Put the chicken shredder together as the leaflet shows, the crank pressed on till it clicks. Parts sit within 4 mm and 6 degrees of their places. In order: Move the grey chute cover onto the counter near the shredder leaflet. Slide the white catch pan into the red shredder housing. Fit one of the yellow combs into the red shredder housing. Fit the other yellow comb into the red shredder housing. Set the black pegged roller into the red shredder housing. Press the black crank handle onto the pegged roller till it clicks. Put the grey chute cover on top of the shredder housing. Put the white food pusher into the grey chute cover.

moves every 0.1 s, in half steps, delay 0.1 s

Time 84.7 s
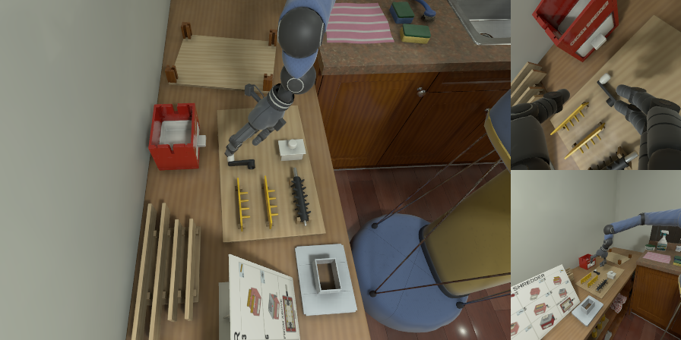C561 R496680369457590496565534568076t500444676i515543678m485543678e556580475

R540494392488560449500t500512500i500488500m500488500
R553500394495560449500t500512500i500494500m500490500
R559516407501552455500t500512500i500495500m500495500
R547530428502540468500t500512500i500496500m500497500
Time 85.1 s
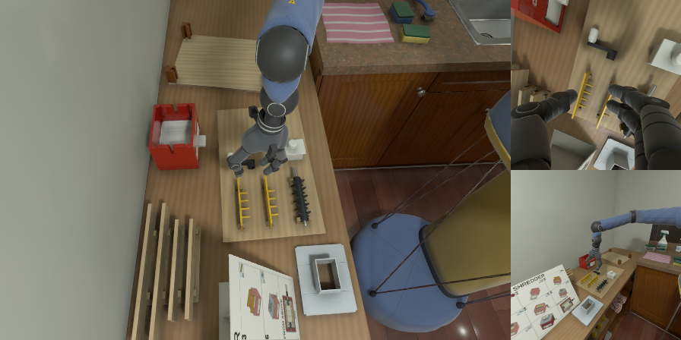C561 R505680348488599498595512530049t500458676i515529678m485529678e541575451

R532538454503526481500t500511500
R516534479502514489500t500506499i500494499m500493499
R504522493t500502500i500499500m500499500
R502512497t500506499i500495499m500495499
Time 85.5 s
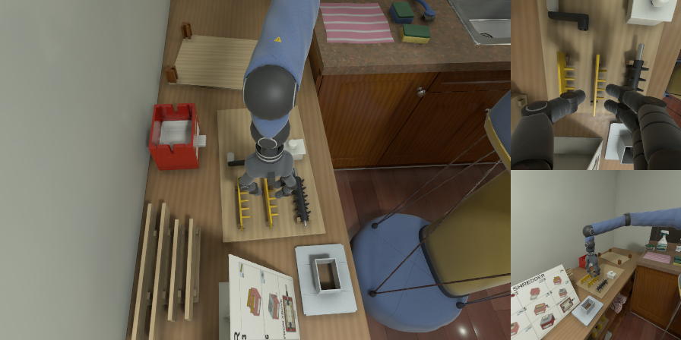C561 R512687338504600501599496510031t500471676i515525678m485525678e535581439

R504504498t500501500i500502500m500502500
hold
R501498498t500499501
Re492356468
